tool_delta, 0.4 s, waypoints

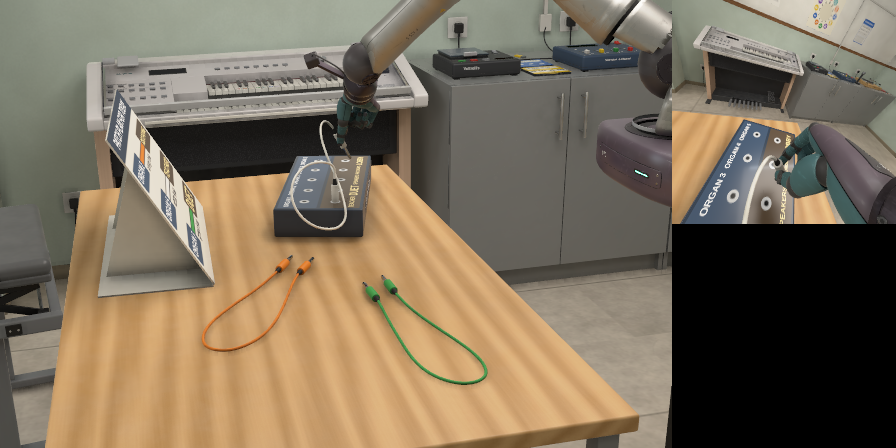R -2 471 1854, -29 94 19, 26 -11 96, 0, tips 13 37 124, 16 58 125, 7 45 62, -10 43 56, -22 42 51. Base. Camera 615, -1 34 94, 100 3 0

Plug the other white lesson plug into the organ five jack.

R560590520507539515500t509535482i507466481m500500500r500500500l500500500 B500500500
